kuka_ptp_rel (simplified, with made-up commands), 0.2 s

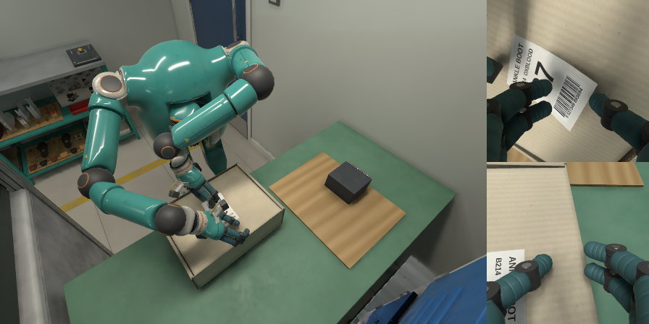R joints 73 37 -41 75 94 -70 29, 580 -6 139, 5 70 -72, 98 12 18, 29, tips 0 -23 146, 12 23 147, -12 23 147. L joints 121 18 -95 87 92 -85 125, 451 -62 149, 27 26 -93, -80 -48 -36, 34, tips 0 29 145, 12 -23 147, -12 -23 147. Torso joints 458. Base. Camera 886 -110 808, -61 25 -75, 41 91 -3

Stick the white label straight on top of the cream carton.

R: PTP_REL {A1 -1.47, A2 0.95, A3 0.00, A4 2.98, A5 -0.54, A6 0.65, A7 1.34}
R: GRIP(29.7)
L: PTP_REL {A1 -3.56, A2 5.01, A3 4.77, A4 1.52, A5 1.39, A6 6.14, A7 3.34}
L: GRIP(30.4)
L: SET_thumb({thumb_x 0.0, thumb_y -2.6, thumb_z 0.8})
